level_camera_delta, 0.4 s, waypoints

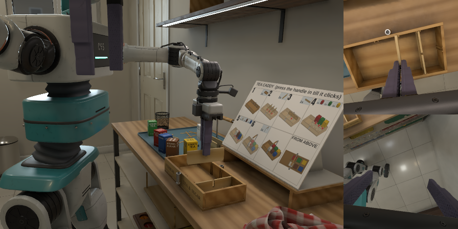R -115 15 455, 0 100 0, -11 0 -99, 128. L 113 304 839, 0 100 1, 31 1 -95, 4. Base. Camera 432, 0 21 98, 100 -1 0

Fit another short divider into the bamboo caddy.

R500500500 L501523496500491500496 B500500500
